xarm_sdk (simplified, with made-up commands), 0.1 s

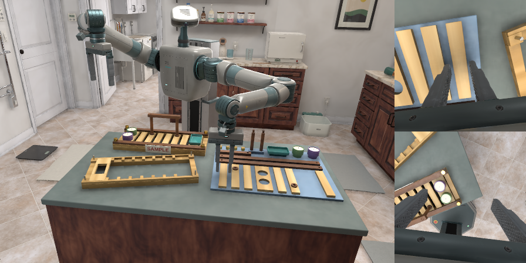R 603 1 317, 0 0 -100, 0 -100 0, 128. L 490 602 45, 0 0 -100, 53 -85 0, 37. Base. Camera 1325 1126 636, -72 -57 -40, -63 78 2
right.set_servo_cartesian([603.2, 1.3, 317.5, 179.9, 0.1, 0.0])
right.set_gripper_position(850)
left.set_servo_cartesian([489.5, 602.4, 44.8, -180.0, 0.1, 32.3])
left.set_gripper_position(244)
base.move(0.0, 0.0, 0.0)

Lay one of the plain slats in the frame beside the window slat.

right.set_servo_cartesian([602.9, 1.2, 317.7, 179.9, 0.1, 0.0])
left.set_servo_cartesian([489.0, 603.5, 40.1, -179.9, 0.1, 32.4])
base.move(0.1, 0.0, 0.0)
